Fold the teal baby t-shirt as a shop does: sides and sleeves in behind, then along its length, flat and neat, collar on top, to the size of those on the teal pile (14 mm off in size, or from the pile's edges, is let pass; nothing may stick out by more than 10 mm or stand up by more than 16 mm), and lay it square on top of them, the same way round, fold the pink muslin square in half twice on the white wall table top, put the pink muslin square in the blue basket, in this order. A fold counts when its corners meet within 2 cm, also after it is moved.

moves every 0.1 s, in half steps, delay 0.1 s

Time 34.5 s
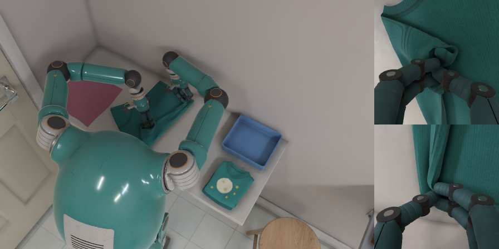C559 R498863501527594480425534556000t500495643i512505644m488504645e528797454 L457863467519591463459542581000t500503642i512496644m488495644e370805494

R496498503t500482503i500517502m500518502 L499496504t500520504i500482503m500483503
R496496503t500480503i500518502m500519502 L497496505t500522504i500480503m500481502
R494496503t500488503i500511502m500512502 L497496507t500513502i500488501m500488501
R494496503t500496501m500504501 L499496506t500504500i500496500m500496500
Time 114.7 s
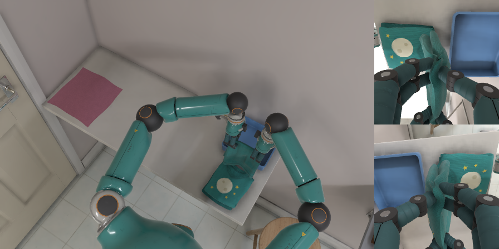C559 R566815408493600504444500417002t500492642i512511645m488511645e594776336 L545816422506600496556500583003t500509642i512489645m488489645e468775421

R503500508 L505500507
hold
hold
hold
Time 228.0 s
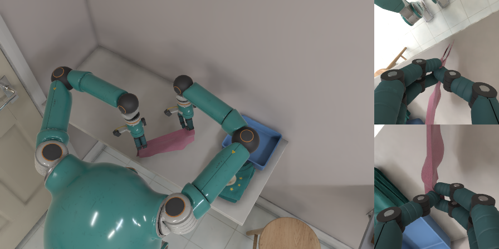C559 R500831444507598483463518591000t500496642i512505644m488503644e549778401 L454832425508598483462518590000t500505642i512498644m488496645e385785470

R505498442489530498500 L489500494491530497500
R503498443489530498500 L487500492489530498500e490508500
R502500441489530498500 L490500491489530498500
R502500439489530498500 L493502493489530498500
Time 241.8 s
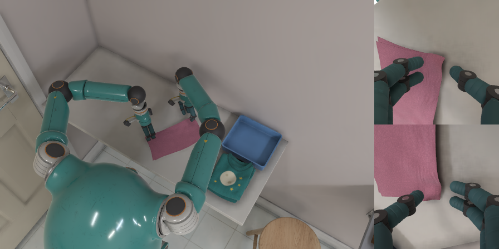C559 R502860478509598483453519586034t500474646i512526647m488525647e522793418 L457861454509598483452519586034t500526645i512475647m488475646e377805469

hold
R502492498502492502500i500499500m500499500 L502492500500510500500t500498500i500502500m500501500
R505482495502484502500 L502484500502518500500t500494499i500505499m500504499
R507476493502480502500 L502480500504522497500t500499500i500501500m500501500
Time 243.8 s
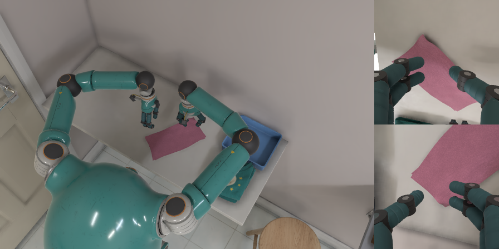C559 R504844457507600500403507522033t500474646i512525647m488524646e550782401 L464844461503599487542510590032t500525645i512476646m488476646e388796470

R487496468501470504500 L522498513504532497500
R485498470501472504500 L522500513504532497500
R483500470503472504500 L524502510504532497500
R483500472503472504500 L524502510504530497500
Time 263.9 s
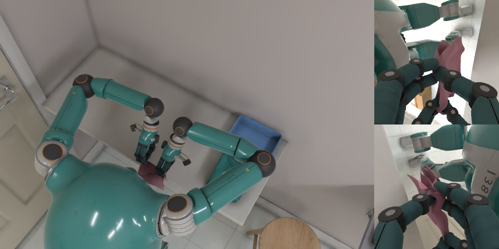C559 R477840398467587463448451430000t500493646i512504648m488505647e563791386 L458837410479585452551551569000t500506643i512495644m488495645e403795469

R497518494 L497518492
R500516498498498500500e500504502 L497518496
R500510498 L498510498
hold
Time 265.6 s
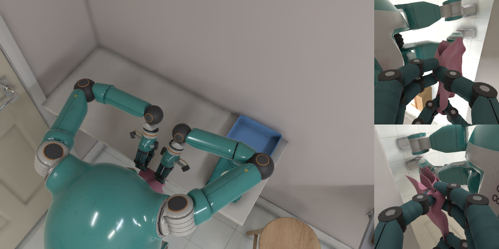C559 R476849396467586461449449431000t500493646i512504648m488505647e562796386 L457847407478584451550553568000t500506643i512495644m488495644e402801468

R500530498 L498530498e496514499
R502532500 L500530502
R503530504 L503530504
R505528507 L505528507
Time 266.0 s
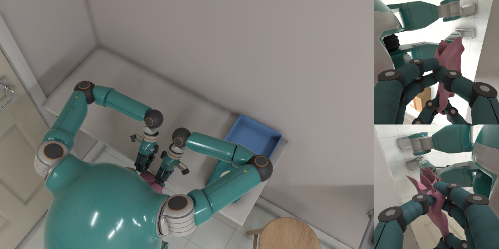C559 R475856396467586461450449431000t500493646i512504648m488505647e562800385 L457853407478584451550553568000t500506643i512495644m488495644e401804468

R508524511 L506524511
R508518513502500500500 L509516515
R511512516 L509512519
R514508522502500498500 L512508522502500498500
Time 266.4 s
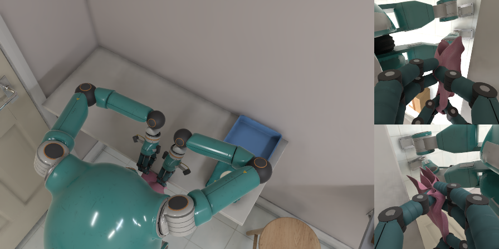C559 R477860398467586461449449430000t500493646i512504648m488505647e562803385 L458858410478584451550553568000t500506643i512495644m488495644e402807467

R516506524504500497500 L514508524504500497500
R516504524 L514504522504500497500
R514504522504500497500 L514502522504500499500
R513502520504500497500 L512502520504500499500
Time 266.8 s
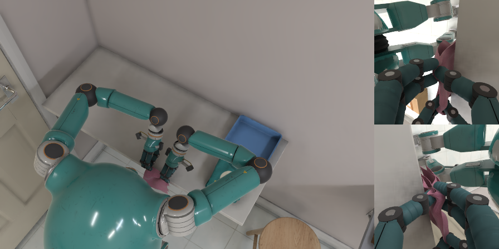C559 R480862403468587463449451430000t500493646i512504648m488505647e562803385 L461859415480585452551551569000t500506643i512495644m488495644e402807467

R513502520 L512502520
R513502520502500500500e500490502 L512502520502500498500
R513502520502500500500 L512500522502500498500
R513500520504502497500 L512500522504500497500
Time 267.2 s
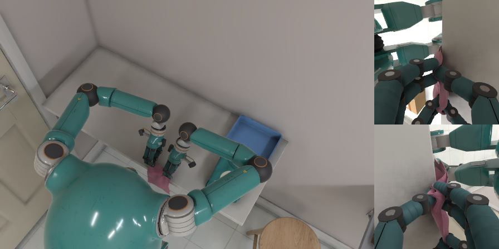C559 R483862408469588464449453428000t500493646i512504648m488505647e562802385 L464860419480586454552549570000t500506643i512495644m488495645e403807467

R513500520 L513500520e506488501
R513500520502500498500 L513500520
R514500522 L512500522502498500500
R514502522502500500500 L512500522
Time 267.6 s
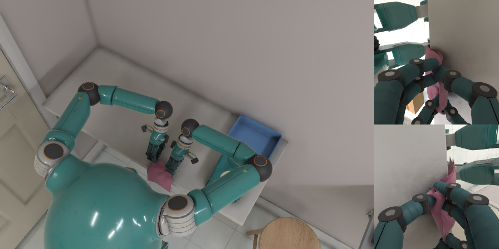C559 R485862412470589466448455428000t500493646i512504648m488505647e562801386 L467860424481587455552548571000t500506643i512495644m488495645e405805467

R514502522504500499500 L512500522502500498500
R515500520 L514502522
R516500522502500498500 L514500522504500499500
R514500522502500498500 L514500522
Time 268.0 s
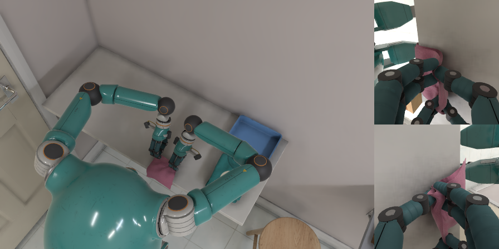C559 R488862417470590467447456427000t500493646i512504648m488505647e562801386 L470860429482588456552546572000t500506643i512495644m488495645e406805467

R514500522 L512500522502500498500
R516502524502500500500 L514500524502500498500
R516502524 L514500526
R516502524502500498500 L514500526502500500500
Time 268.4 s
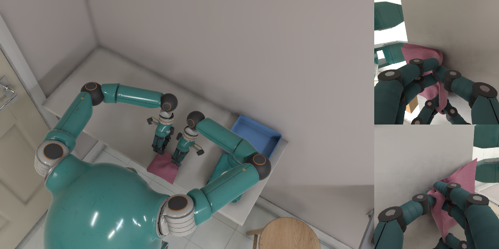C559 R492862422471590468447457427000t500493646i512504648m488505647e561801387 L473860434483589457553545572000t500506643i512495644m488495645e408804466

R516500526 L514500526
R516500524502500498500 L514500524502500498500
R516502522 L514502524
R516502522502500500500 L514500522502500500500
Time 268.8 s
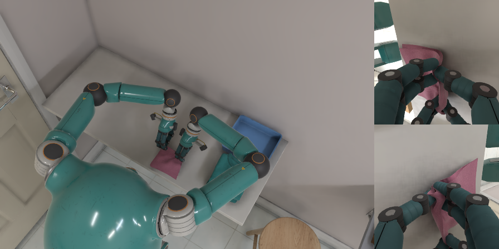C559 R495862427472591469447459426000t500493646i512504648m488505647e560800389 L476860439484589458553544573000t500506643i512495644m488495645e411804466

R514502522502500500500 L512500522502500500500
R513500520502500498500e497492505 L512500520e510490498
R513500518502500498500e499488504 L511502518502500500500
R513502516e499494504 L511500516504500499500
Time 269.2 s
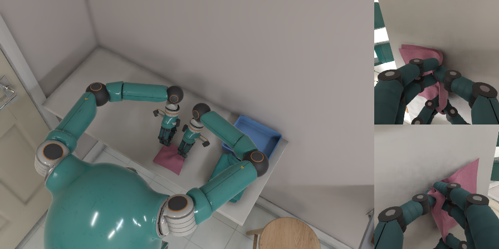C559 R498862432473591470447460426000t500493646i512504648m488505647e559800390 L479860443484590459553543573000t500506643i512495644m488495645e413803465

R511502516502500500500 L509502517
R511500514 L509500517502500498500
R510500512502500498500 L507500515
R505502507 L504502510
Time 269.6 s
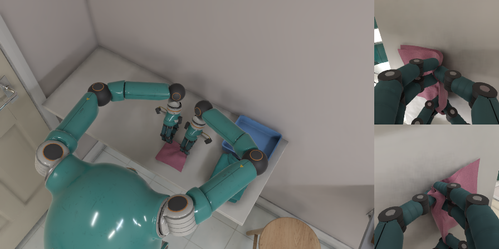C559 R500862435473592471447461425000t500493646i512504648m488505647e559799391 L481860447485591460554541574000t500506643i512495644m488495645e415802464

R503502504
L500500500
hold
Rt500532478i500472483 Lm500519489
R502500502t500522486i500483489m500484490 L501500504t500485491i500511494m500511494
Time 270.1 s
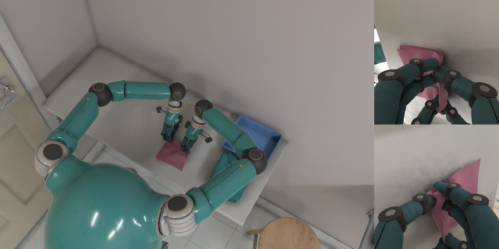C559 R500863436473592471446461425000t500493646i512504648m488505647e558799392 L482860448485591461554541574000t500506643i512495644m488495645e416802464

R505500503t500500496i500503497m500503497 L503500506t500504499i500495500m500494500
R505500505t500484500i500518499m500517500 L503500506t500517503i500483502m500482502
R503500506t500481501i500521500m500520500 L503500506t500520503i500480502m500480502
R501500506t500481502i500520500m500518501 L503498506t500518503
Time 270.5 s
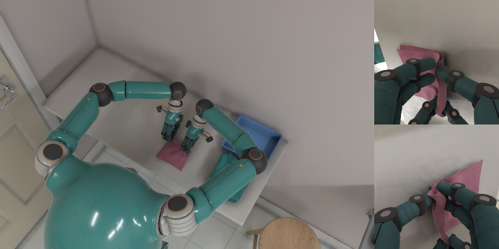C559 R501863437474592471446461425008t500486644i512512646m488512646e558799392 L482860449485591461554541574010t500514644i512487645m488487645e417802464

R503498508t500492500i500509500m500509500 L503498506t500508501i500493501m500493501
R505500507t500497500i500502500m500502500 L505498505t500502500
R503500506 L505500505
R503500506t500499501 L505498505m500501500
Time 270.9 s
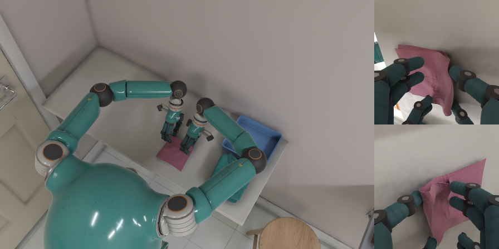C559 R502862438473592471446461425032t500475645i512525646m488525646e558799392 L483860450485591461554541574033t500526645i512476647m488475647e417802464

R503498506 L503498506
R503498506 L503498506
R503498506 L503500506
R505496505 L505498505
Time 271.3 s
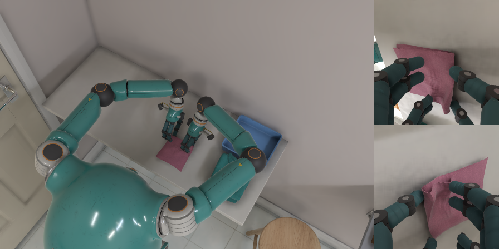C559 R502862440473592471446461425033t500474646i512524646m488524646e557799393 L484860451485591461554541574032t500525645i512476647m488476647e418802463

R505494507t500501500 L505496507
R505492507 L505492507
R503490506 L503492506
R503488504 L503490504
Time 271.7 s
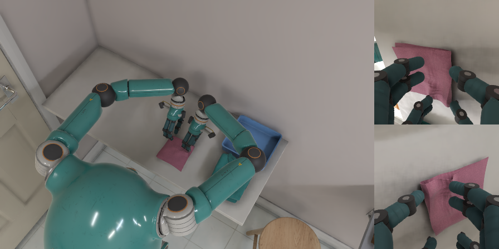C559 R503861441473592471446461425032t500475646i512524646m488524646e557799393 L485858453485591461554541574032t500525645i512476647m488476647e420801463

R501488504 L501488504
R500486502 L500488502
R500486500 L500488502
R500484500 L500486500
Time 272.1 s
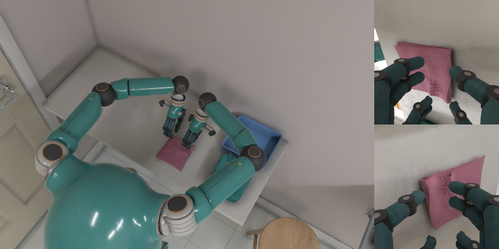C559 R504858442474592471446461425032t500475646i512524646m488524646e557798394 L485856453485591461554541574032t500525645i512476647m488476647e420800463

R500482500 L500484500
R500480500 L500482500
R500480500 L500484500
R500486500 L500490500
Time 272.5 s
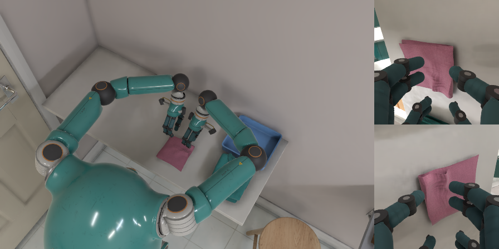C559 R504854442474592471446461425032t500475646i512524646m488524646e557796393 L485852453485591461554541574032t500525645i512476647m488476647e420798463

hold
hold
hold
R495500497504496497500t500505500i500495500m500496500 L488492502502498498500e481488509
R491498493508492497500 L477482506505498495500
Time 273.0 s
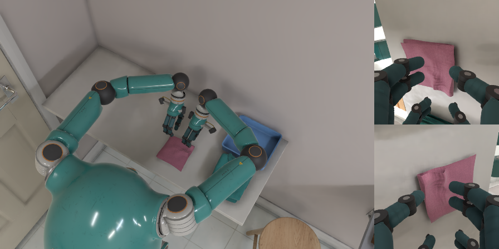C559 R504853442474592471446461425032t500475646i512524646m488524646e557795393 L485852453485591461554541574032t500525645i512476647m488476647e420798463

R487498492509490494500t500505500m500496500 L469476507507498493500
R487498492509490494500t500505500i500495500m500496500 L468476505505498491500
R484498490509490494500t500505500i500495500m500496500 L466476506505498491500
R482498489509490494500t500505500m500496500 L464476506507498491500
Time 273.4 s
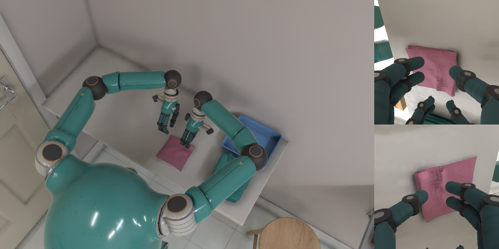C559 R501852440479595476450468419022t500481646i512519646m488520646e557794393 L479847455490593464554535576032t500525645i512476647m488476647e411794467

R480500487507490495500t500505500i500495500m500496500 L461476507507496493500
R480500487507490495500t500505500i500495500m500496500e497488505 L458474505507496493500
R480502487509490492500t500505500m500496500 L456474503507498491500
R480502487509490494500t500505500i500495500m500496500 L454474504506498489500
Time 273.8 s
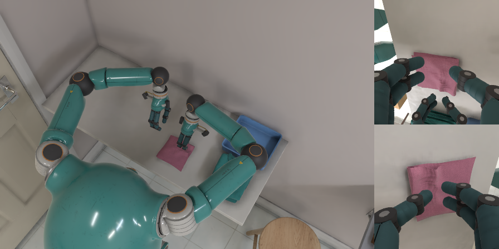C559 R498852438484597480455475414011t500487646i512514646m488515646e557793393 L471842456497595469554528579032t500525645i512476647m488476647e398792470

R477504486507490495500t500505500i500495500m500496500 L454476502507498491500
R477506486507490495500t500505500i500495500m500496500 L454476502507498491500e433480499
R480508487509490494500t500504500i500495500m500495500 L453476500507496491500
R482510487509490494500i500496500m500495500 L453478500507496491500
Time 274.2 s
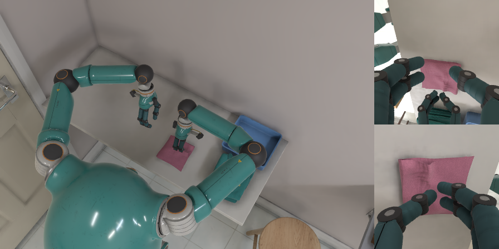C559 R493853435490598486461483410000t500492646i512508647m488511646e556792395 L462837456505596474555519581032t500525645i512476647m488476647e384789471

R484514488507490495500m500495500 L453482498507498491500
R484514490507490495500t500503498i500498499m500498499 L455480497507498491500
R487516492509490494500t500513493i500490495m500492496 L457482495507498491500
R489516494507490495500t500521487i500483491m500485492 L459484495507498491500
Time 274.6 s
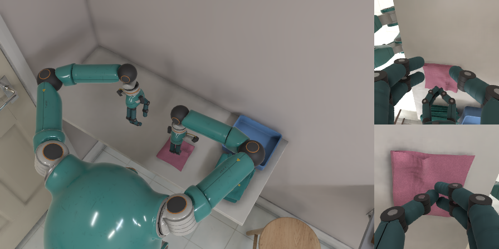C559 R490856433495600491467490406000t500495646i512505647m488506646e555792396 L452832456513597479554511583032t500525645i512476647m488476647e370786469

R493516495503494495500t500525484i500479489m500481490 L459486495507498493500
R495516497502498498500t500518489i500485492m500487493 L461486496505496493500
R497516496t500510494i500491495m500493496 L465488496505496493500
R497512496t500503498i500497498m500498499 L469490495503498495500
